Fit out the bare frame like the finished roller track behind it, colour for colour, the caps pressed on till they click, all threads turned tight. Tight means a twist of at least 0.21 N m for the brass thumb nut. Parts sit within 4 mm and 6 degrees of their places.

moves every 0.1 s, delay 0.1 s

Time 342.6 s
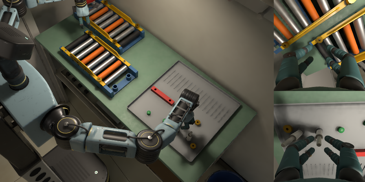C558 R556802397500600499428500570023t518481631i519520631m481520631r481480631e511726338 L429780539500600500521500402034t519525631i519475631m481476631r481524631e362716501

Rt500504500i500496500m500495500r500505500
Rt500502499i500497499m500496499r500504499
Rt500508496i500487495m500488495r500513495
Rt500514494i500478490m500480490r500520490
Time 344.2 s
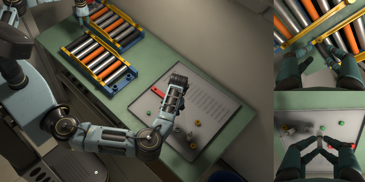C558 R540785408501600500428501570014t519485631i519516631m481506628r481494628e511721337 L429780539500600500521500402034t519525631i519475631m481476631r481524631e363715501

R412499562t500516493i500475488m500486492r500515492e503498547
R411500563t500515493i500476488r500514492e499499556
R411500563i500475488e496500563
R411501563e489501569
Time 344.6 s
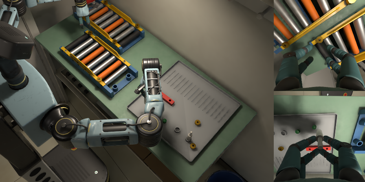C558 R514784428501600499428502570013t519486630i519516631m481505627r481495627e512720350 L429780540500600500521500402034t519525631i519475631m481476631r481524631e363715501

R413502561e483502573
R417504558e478505570
R430508548e476506560
R448514535e479508545
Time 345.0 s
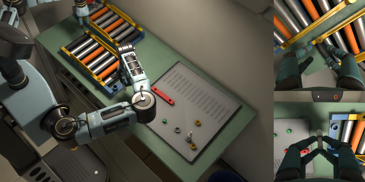C558 R487785447501600499428502570013t519486630i519516631m481505627r481495627e508720372 L429781540500600500521500402034t519525631i519475631m481476631r481524631e363715501

R468517521
R484517510
R493513503
Rt500510496i501482492m500493496r500507496
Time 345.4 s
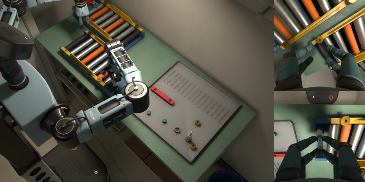C558 R477790455501600499428501570013t519486630i519516631m481505627r481495627e502722384 L429781540500600500521500402034t519525631i519475631m481476631r481524631e362715501

Rt500506498i501488495m500499499r500501499
Ri501488495
R500500498i501488495
Ri501488496
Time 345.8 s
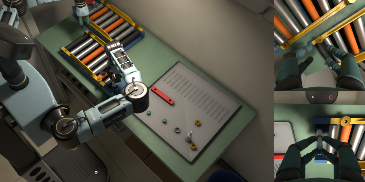C558 R476792455500600499428501570015t519485630i519516631m481507628r481493628e502723384 L429781540500600500521500402034t519525631i519475631m481476631r481524631e362715501

hold
R501499499501500501500
R502500499
R502501499
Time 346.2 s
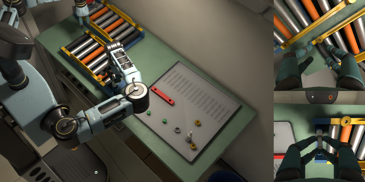C558 R476792455500600500428500570015t519485630i519516631m481507628r481493628e502723384 L429781540500600500521500402034t519525631i519475631m481476631r481524631e362715501

R503503499501501501500
R502507499
R501510499501500501500
R500511499i501488495
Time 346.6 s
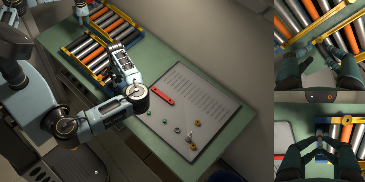C558 R477793455499600501429499570015t519485630i519516631m481507628r481493628e502724383 L429781540500600500521500402034t519525631i519475631m481476631r481524631e362715501

R500509499i501488495
Ri501488495
Ri501488495
R500500498i501488495
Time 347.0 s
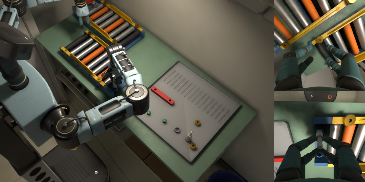C558 R477796455499600501428498570015t519485630i519516631m481507628r481493628e502726383 L429781540500600500521500402034t519525631i519475631m481476631r481524631e362715501

Ri501488495
Ri502488496
Ri502488496
Ri502488496
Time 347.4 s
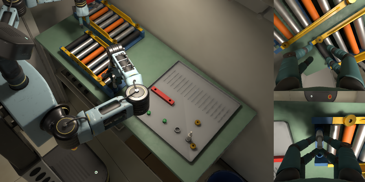C558 R477796455499600501428498570015t519485630i519516631m481507628r481493628e502726383 L429781540500600500521500402034t519525631i519475631m481476631r481524631e362715501

Ri502488495
Ri502488495
R501499498i502488495
Ri502488495
Ri502488496
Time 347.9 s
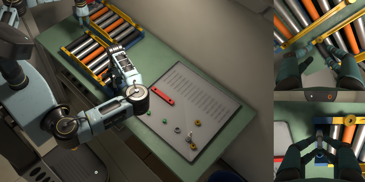C558 R477796455499600501428498570015t519485630i519516630m481507628r481493628e502726383 L429781540500600500521500402034t519525631i519475631m481476631r481524631e362715501

Ri502488496
Ri502488496
Ri502488495
R500501498i502488495
R500504498i502488495
R500507498i502488496
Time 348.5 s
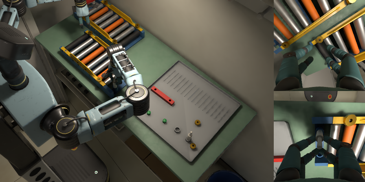C558 R477796455499600501428498570015t519485630i519516630m481507628r481493628e502726383 L429781540500600500521500402034t519525631i519475631m481476631r481524631e362715501

R499511499i502488496
R499512499i502488496
R500511499i502488495
R500508498t500503499i501494498m500499500r500501500
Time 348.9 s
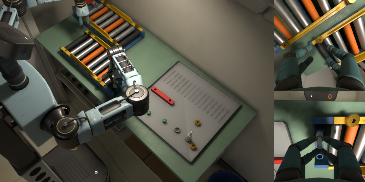C558 R477799455498600501428498570015t519485630i519516630m481507628r481493628e502727383 L429781540500600500521500402034t519525631i519475631m481476631r481524631e362715501

R500505498t500500501i500500499m500499500r500501500
R500503498t500498500i500502500m500502500r500498500
Rt500496500i500504500m500504500r500496500
R500493499t500496499i500504500m500505500r500495500
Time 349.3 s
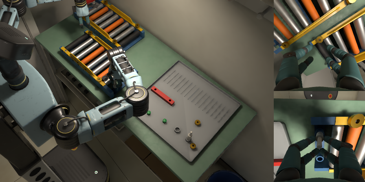C558 R477801455499600501428498570018t519484631i519518630m481507628r481493628e502728383 L429781540500600500521500402034t519525631i519475631m481476631r481524631e362715501

R500480499m500506501r500494501
R503463496500501500500t500498500i500501500m500508502r500492502
R510447490500503500500m500508502r500492502e509473487
R524445479500506500500t500499501m500507502r500493502
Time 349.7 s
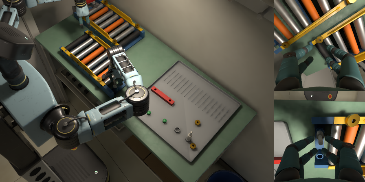C558 R477797455499600501428498570025t519480630i519522630m481514629r481486629e502726383 L429781540500600500521500402034t519525631i519475631m481476631r481524631e362715501

R542456465500509500500
R560473451500513500500t500499500m500503501r500497501
R573487440499516500500e519493435
R580495434499517500500e515498429
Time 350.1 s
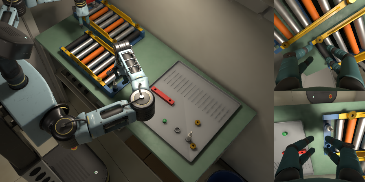C558 R488782446499600502434498575026t519479631i519521630m481520631r481480631e508719371 L428781540500600500521500402034t519525631i519475631m481476631r481524631e363715501

R583498431499518500500e509499432 Le504497500
R584500430499518500500e503501435
R584501430499519500500e499502444
R584501430499519500500e496503452
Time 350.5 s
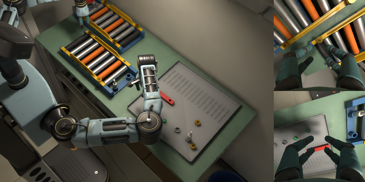C558 R514781426499600502450498587026t519478631i519521630m481521631r481479631e512718349 L429781539500600500521500402034t519525631i519475631m481476631r481524631e363714501

R584501430499519499500e495501462
R584501430498519499500
R584501430498519499500
R580504434499518499500
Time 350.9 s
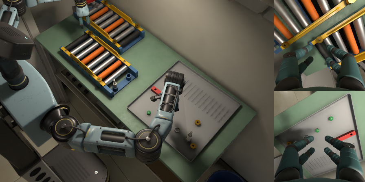C558 R541781405498600502469498595027t519478631i519521630m481521631r481479631e511719334 L429780539500600500521500402034t519525631i519475631m481476631r481524631e363714501

R572509440499516499500
R556516452499512498500
R537523467499508498500
R520524481499505498500
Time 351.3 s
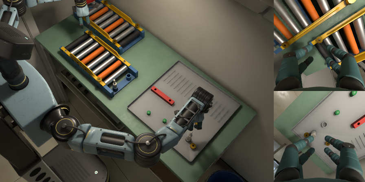C558 R565783386498600501486499599027t519478631i519521630m481521631r481479631e510721333 L429780539500600500521500402034t519525631i519475631m481476631r481524631e363714501

R509520490
R503513496
hold
hold
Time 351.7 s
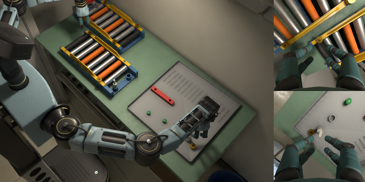C558 R570790382499600500490500600027t519478631i519521630m481521631r481479631e511723334 L429780539500600500521500402034t519525631i519475631m481476631r481524631e363714501

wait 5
R498499500
hold
hold
R498499500
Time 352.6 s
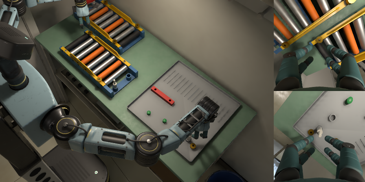C558 R570791382500600500490500600027t519478631i519521630m481521631r481479631e511724335 L429780539500600500521500402034t519525631i519475631m481476631r481524631e363714501

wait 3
R498501500
R498508500
R497516501
R498524500
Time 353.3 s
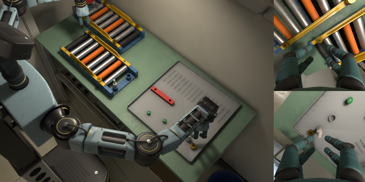C558 R570792382500600500490500600027t519478631i519521630m481521631r481479631e511724335 L429780539500600500521500402034t519525631i519475631m481476631r481524631e363714501

R498528500e501508508
R499526499e501507509
R499521499t500504500i500496500m500496500r500504500
R499513499
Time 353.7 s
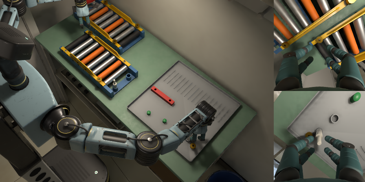C558 R570801382500600500490500600026t519479631i519521630m481521631r481479631e511726336 L429780539500600500521500402034t519525631i519475631m481476631r481524631e363715501

R498508500t500504500m500496500r500504500
Rt500504500i500496500m500496500r500504500
Rt500504500m500496500
Rt500500501i500501500m500499500r500501500
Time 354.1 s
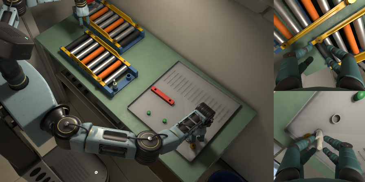C558 R570804382500600500490500600017t519483631i519517631m481516631r481484631e511728337 L429780539500600500521500402034t519525631i519475631m481476631r481524631e363714501

R499499499t500505498i500491497m500492497r500509497
Rt500512495i500481492m500483492r500518492
Rt500516492i500476488m500478488r500523488
R499495499i500477489m500484491r500516491
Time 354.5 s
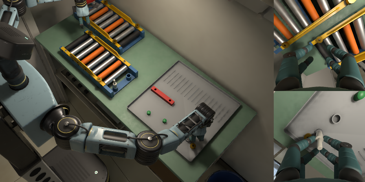C558 R570804382500600500490500600014t519485630i519516630m481506627r481494627e511728337 L429780539500600500521500402034t519525631i519475631m481476631r481524631e363714501

R499488500t500516493i500475488m500485492r500515492
R498474501m500485493
R496459503500501500500
R488452511500506500500
